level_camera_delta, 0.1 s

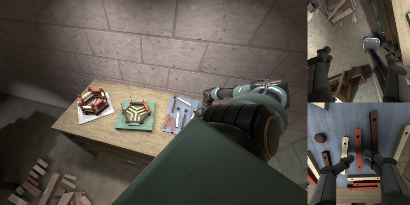R 349 761 507, 0 100 0, 97 0 -25, 21, tips 0 -19 145, 12 19 147, -12 19 147. L -481 241 -94, 0 100 0, 71 0 71, 126, tips 0 75 145, 12 -74 147, -12 -74 147. Base. Head -45 50. Camera 1683, 0 77 64, 100 0 0

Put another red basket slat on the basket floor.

R500511500500500500499t500501500i500500500m500500500 L500500500 B500500500 E501500
